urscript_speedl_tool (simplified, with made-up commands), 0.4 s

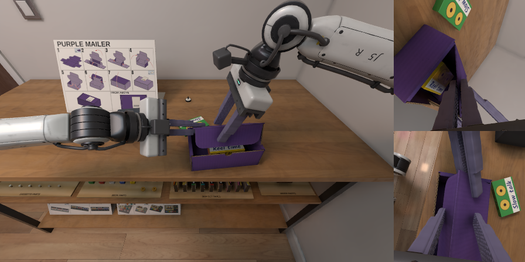R 67 287 316, -27 95 13, -8 -16 98, 51. L 9 295 329, 78 43 46, 0 -73 68, 7. Base. Head 6 43. Camera 416, 0 68 73, 100 0 0

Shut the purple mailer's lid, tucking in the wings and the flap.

right: speedl(in_tool([-0.003, -0.016, 0.015, -0.02, 0.00, -0.01]), a=5)
right: rq_move(158)
left: speedl(in_tool([0.001, -0.029, 0.003, -0.21, 0.04, 0.32]), a=5)
left: rq_move(253)
set_base([0.000, 0.000, 0.000])
set_head([0.00, 0.00])
